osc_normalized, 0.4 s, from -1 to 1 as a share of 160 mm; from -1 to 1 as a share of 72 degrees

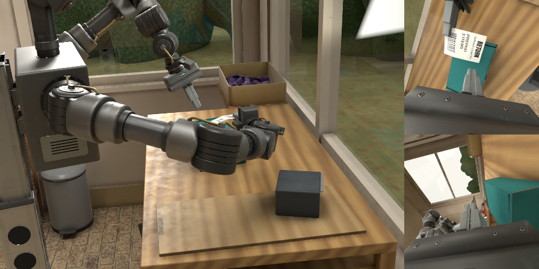R 571 -99 158, 4 100 -5, 1 -5 -100, 0. L 467 -17 193, 35 -20 -92, -94 -4 -35, 0. Base. Camera 5 -1458 697, 29 88 -37, 94 -33 -6

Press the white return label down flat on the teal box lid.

[-0.072, 0.235, -0.126, 0.004, 0.001, 0.020, 1.00, 0.000, 0.000, 0.000, 0.000, 0.000, 0.000, 1.00, 0.000, 0.000, 0.000]
